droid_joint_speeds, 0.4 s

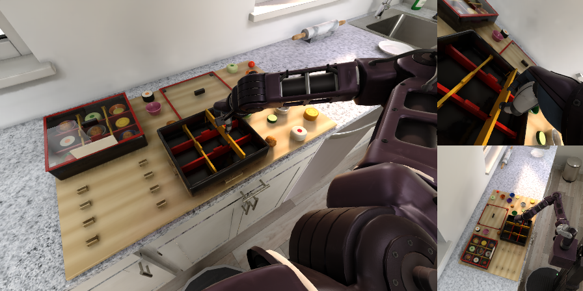R joints 111 74 -123 128 52 -58 67, 452 -264 1002, 0 -1 -100, 100 -2 0, 16, tips 12 18 104, 12 56 105, 6 38 53, -8 36 47, -17 34 44. Torso joints 705. Base. Camera 115 -43 1419, 53 -32 -79, -52 -85 0

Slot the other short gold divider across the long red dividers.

[-0.02, -0.01, 0.00, -0.01, -0.02, 0.01, 0.01, 0.99, 0.000, 0.000, 0.000, 0.000, 0.000, 0.000, 0.000, 0.000, 0.000, 0.000, 0.000, 0.000, 0.000, 0.000, 0.000, 0.000, 0.000, 0.000, 0.000]
